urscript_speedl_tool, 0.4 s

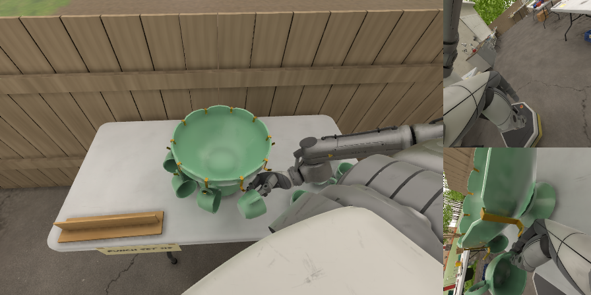R 91 600 290, -73 7 -68, -50 62 60, 0, tips 17 41 134, 25 54 135, 8 56 135, -12 47 60. L -500 374 81, 0 100 0, -28 0 96, 21, tips 14 -25 134, 16 -76 135, 7 -47 80, -11 -43 71. Base. Head -38 50. Camera 726, 0 77 64, 100 0 0

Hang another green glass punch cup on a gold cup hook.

speedl(in_tool([0.032, 0.066, -0.009, -0.20, 0.16, 0.10]), a=5) # right
rq_move(255) # right
set_thumb([0.000, 0.000, -0.002]) # right
set_index([0.000, 0.000, 0.000]) # right
set_middle([0.000, 0.000, 0.000]) # right
set_ring([0.000, 0.000, 0.000]) # right
speedl(in_tool([0.000, 0.000, 0.000, 0.00, 0.00, 0.00]), a=5) # left
rq_move(205) # left
set_thumb([0.000, 0.000, 0.000]) # left
set_index([0.000, 0.000, 0.000]) # left
set_middle([0.000, 0.000, 0.000]) # left
set_ring([0.000, 0.000, 0.000]) # left
set_base([0.000, 0.000, 0.000])
set_head([0.00, 0.00])
